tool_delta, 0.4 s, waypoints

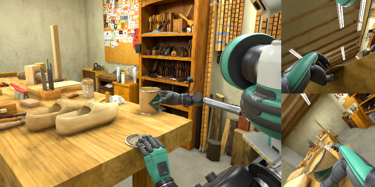R 66 284 1049, -97 11 -23, -23 0 97, 96, tips 15 -32 111, 21 124 112, 4 125 113, -13 125 109, -30 121 88. L 22 353 662, -46 0 89, 0 100 0, 27, tips 15 -26 124, 21 -68 125, 4 -68 125, -12 -68 122, -27 -70 109. Camera 355, 0 24 97, 100 0 0

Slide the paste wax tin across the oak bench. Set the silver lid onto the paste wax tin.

R502499510500500500500t500503502i500495504m500496503r500494505l501495505 L500499507500500500497t499499500i500502500m500501500r500502500l500502500
